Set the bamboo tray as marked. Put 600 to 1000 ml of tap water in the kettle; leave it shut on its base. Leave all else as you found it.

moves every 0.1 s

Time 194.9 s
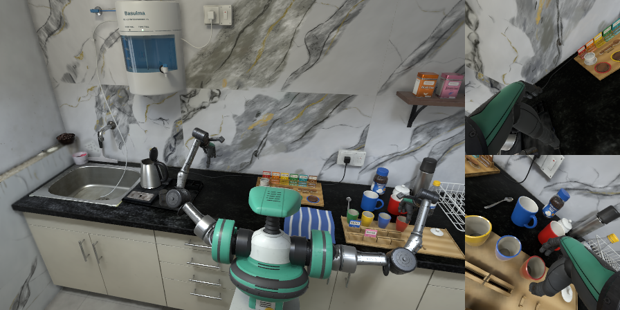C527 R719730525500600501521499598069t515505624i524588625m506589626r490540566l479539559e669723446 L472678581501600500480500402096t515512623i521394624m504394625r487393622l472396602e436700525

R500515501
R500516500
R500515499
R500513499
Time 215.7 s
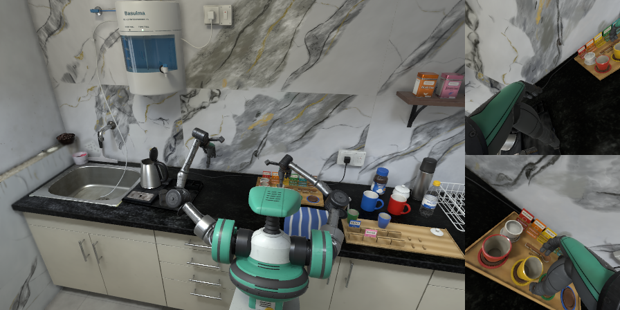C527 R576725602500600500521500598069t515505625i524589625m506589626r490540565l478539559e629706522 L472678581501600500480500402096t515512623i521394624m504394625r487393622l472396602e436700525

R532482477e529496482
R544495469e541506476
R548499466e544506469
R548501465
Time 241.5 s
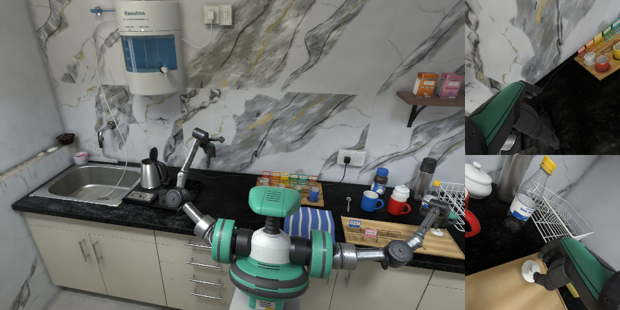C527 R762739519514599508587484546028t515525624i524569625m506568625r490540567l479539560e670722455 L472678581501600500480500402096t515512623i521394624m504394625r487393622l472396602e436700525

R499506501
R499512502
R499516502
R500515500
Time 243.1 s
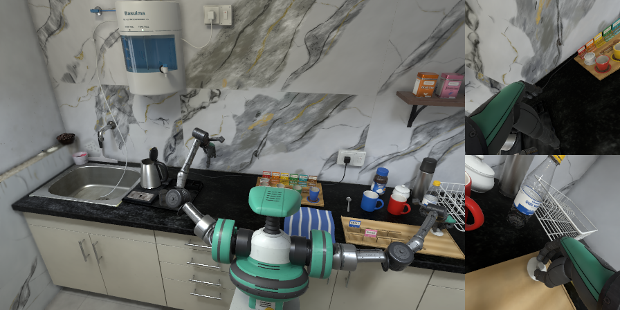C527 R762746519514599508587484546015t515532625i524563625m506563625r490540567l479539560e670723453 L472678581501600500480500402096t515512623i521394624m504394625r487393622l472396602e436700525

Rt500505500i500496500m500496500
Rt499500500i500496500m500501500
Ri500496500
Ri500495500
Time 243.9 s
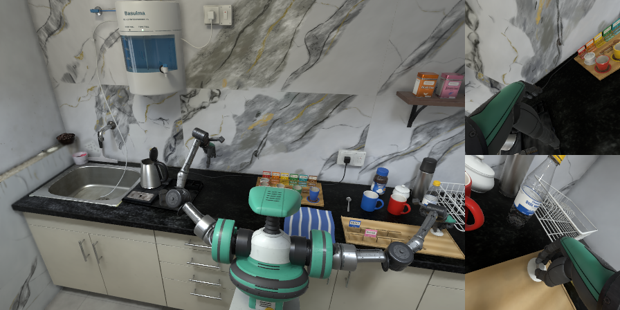C527 R762746519514599508587484546010t515534624i524556626m506562625r490540566l479539559e670723453 L472678581501600500480500402096t515512623i521394624m504394625r487393622l472396602e436700525

R500498500t501506499i500497499m500497499r500500497l501500497
R500489500t501506499i499496499m500496499r500500497l501500498
R500479500t501507498r500500497l500500498
R498468500m500495498r500500497l500500498
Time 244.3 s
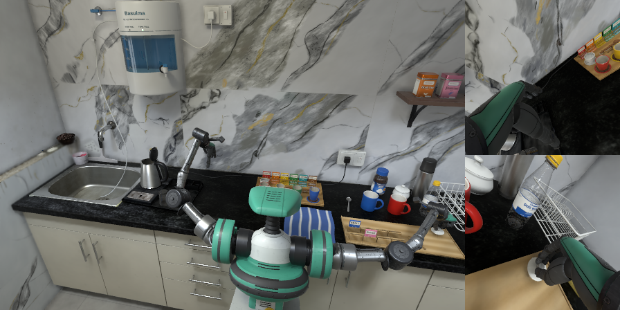C527 R762742519514599508587484546008t515535625i523555625m506562625r490540562l479539556e670723454 L472678581501600500480500402096t515512623i521394624m504394625r487393622l472396602e436700525

R496463501t500509497i499496498m500494498r500500497l500501498
R491462505500499500500t500510497r500500497l501501498
R485465508500498500500t500511497i499495499m500494498l500501498
R473470514500496500500i500496499r500501498l500501498
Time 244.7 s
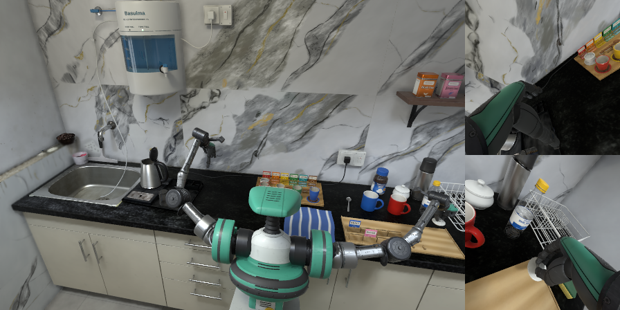C527 R758728521513599508587484547007t515536624i523554625m506562625r491540559l479540553e670720460 L472678581500600500480500402096t515512623i521394624m504394625r487393622l472396602e436700525

R463476520500495500500m500493497
R454486524499493500500l500501499
R449494527500492500500i499498499r499501499
R446499527500492500500
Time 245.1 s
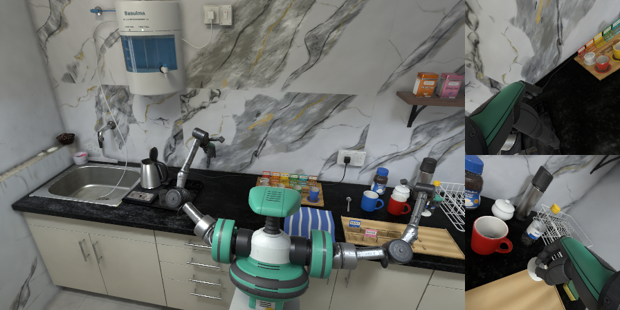C527 R742721530514599509582484555006t515536624i524553625m506562625r490541557l478541551e670721455 L472678581501600500480500402096t515512623i521394624m504394625r487393622l472396602e436700525

R446499528500492501500
R446499528500492501500r500502499
R446499528500492501500
R446500528500492501500
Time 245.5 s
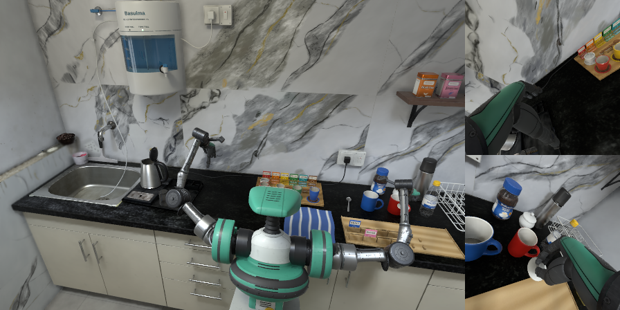C527 R720721541513599510576484563006t515536624i523553625m506562625r490543556l478542551e670722453 L472678581501600500480500402096t515512623i521394624m504394625r487393622l472396602e436700525

R446500528500492501500
R447499528500492501500
R447499528500492501500e501498514
R447499528500492501500e501498517
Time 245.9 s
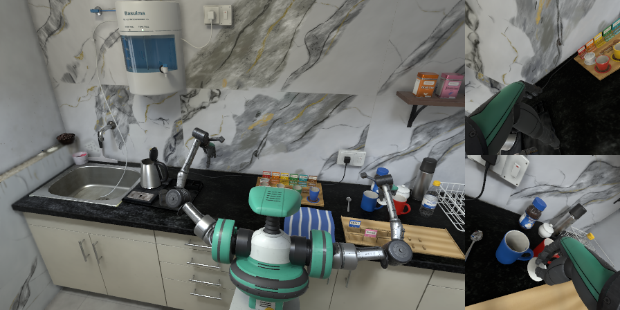C527 R699721552511599511569484571006t515536624i523554625m506562625r490543556l478542551e670722457 L472678581500600500480500402096t515512623i521394624m504394625r487393622l472396602e436700525

R446499527500492501500e500497519
R446500527500492500500e499498523
R447499528500492500500e498497526
R447498528500492500500e496497530
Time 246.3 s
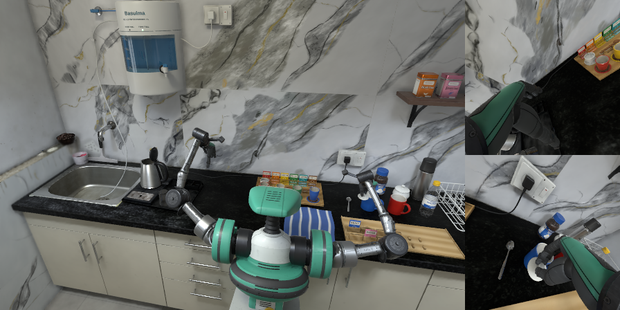C527 R678720563510599513561484578006t515536624i523554625m506562625r490543556l478542551e670721466 L472678581501600500480500402096t515512623i521394624m504394625r487393622l472396602e436700525

R447498527500492501500e495497531
R447498528500492501500e493496533
R447500527500492500500e491496534
R447499528500492500500i500499499m500492496e489496535
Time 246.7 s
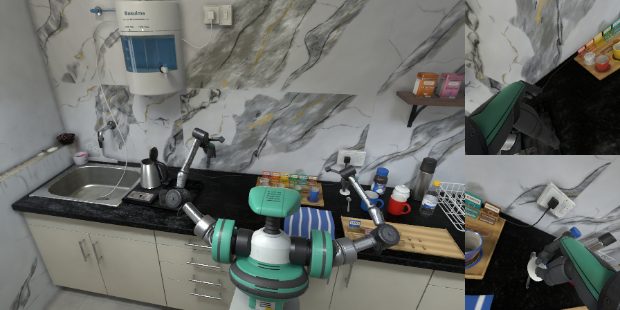C527 R657720575508599513552485584006t515536624i523554625m506562625r490543556l478542551e667720479 L472678581501600500480500402096t515512623i521394624m504394625r487393622l472396602e436700525

R447498527500492500500e487494534
R447498527500492501500e484495536
R447498527501492501500t499507498i500500501m499494498e482494535
R447500528501493500500
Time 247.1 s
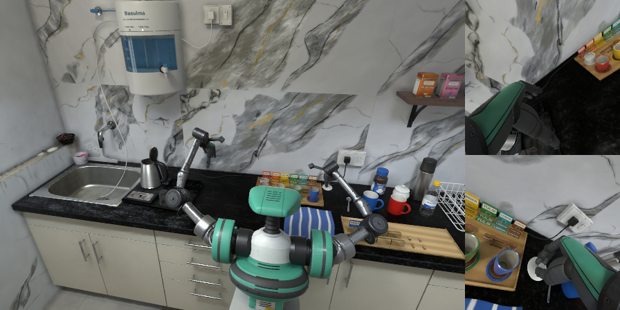C527 R635719586506599514543485589007t515536624i524554625m506562625r490543556l478542551e661717493 L472678581501600500480500402096t515512623i521394624m504394625r487393622l472396602e436700525

R447499528501493500500
R447499528500492500500
R447499527500492500500
R447499527500492500500
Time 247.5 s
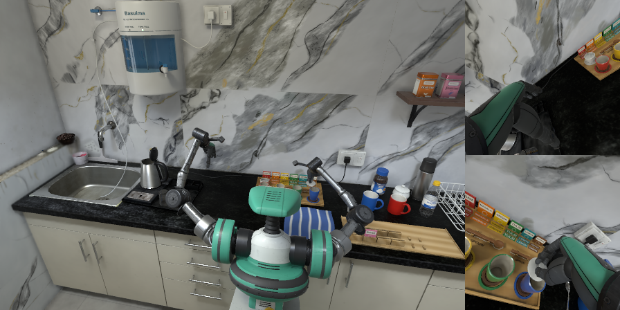C527 R614719597505599514533485593007t515536624i524554625m505562625r490543556l478542551e651716507 L472678581500600500480500402096t515512623i521394624m504394625r487393622l472396602e436700525

R447499527501492500500e467493530
R447498527501492500500e466491526
R447498527501492500500t499509497i499498499m500493497e463491525
R447498527501492501500t499510497m500492497e459491524
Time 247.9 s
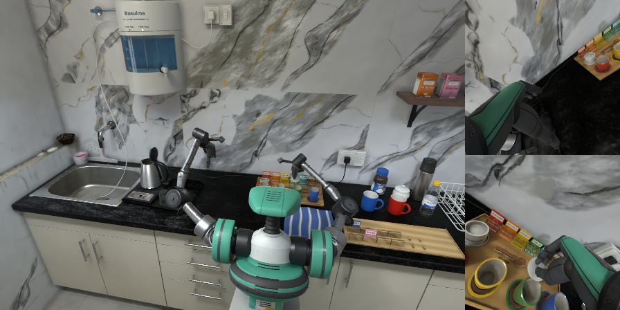C527 R593719608504599515523485596007t515536624i524554625m505562625r490543556l478542551e637712519 L472678581500600500480500402096t515512623i521394624m504394625r487393622l472396602e436700525

R447499527501493501500
R447499527501493500500t500511496i500498499m500491496
R447500527501492500500
R448500528501492500500
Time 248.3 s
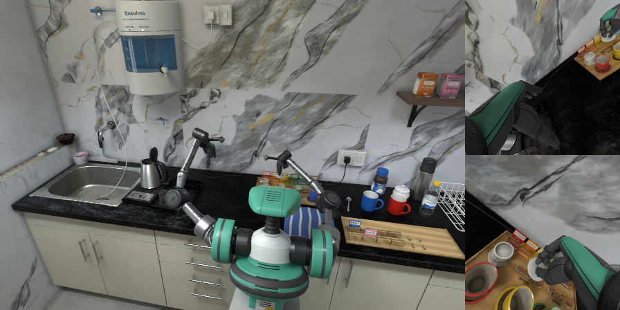C527 R571719619502599515513485598006t515537624i524553625m505562625r490543556l478542551e618710527 L472678581501600500480500402096t515512623i521394624m504394625r487393622l472396602e436700525

R450502527501493500500
R459511521501494500500e455491505
R471520515501496500500e473496501
R486523509e492499500
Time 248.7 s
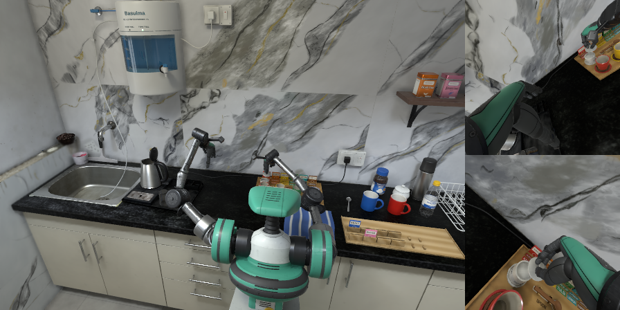C527 R555723628501599515504485599006t515537624i524553625m505562625r490543556l478542551e599707530 L472678581501600500481500402096t515512623i521394624m504394625r487393622l472396602e436700525

R495521504501499501500e504503501
R500513500t499509497i500499500e508501501
Rt499508498m500492497e505501501
R500499499t498507498i499500500m500493497
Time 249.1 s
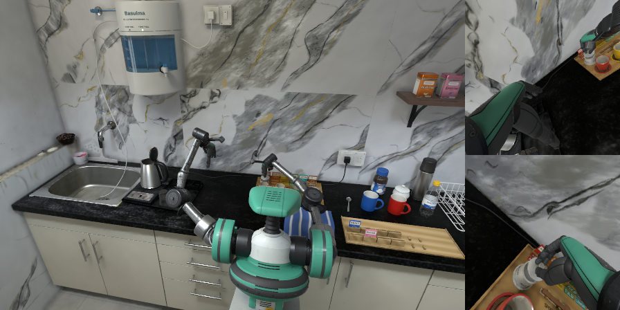C527 R553729629500599516503484599006t515536624i524553625m505562625r490543556l478542551e600707530 L472678581501600500480500402096t515512623i521394624m504394625r487393622l472396602e436700525

hold
hold
hold
hold
hold
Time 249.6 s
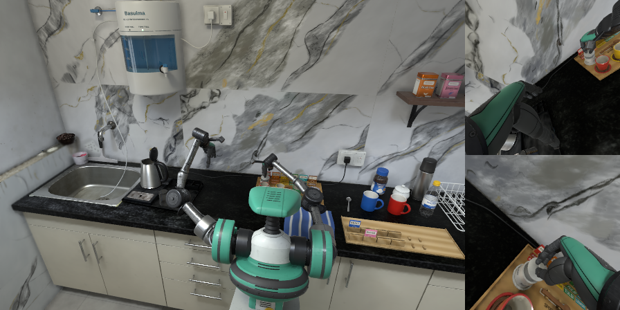C527 R553729629500599516503484599007t514536624i523554625m505562625r490543556l478542551e601708530 L472678581501600500480500402096t515512623i521394624m504394625r487393622l472396602e436700526

hold
R500502499503500501500
R499504498506500503500
R499506496509500502500
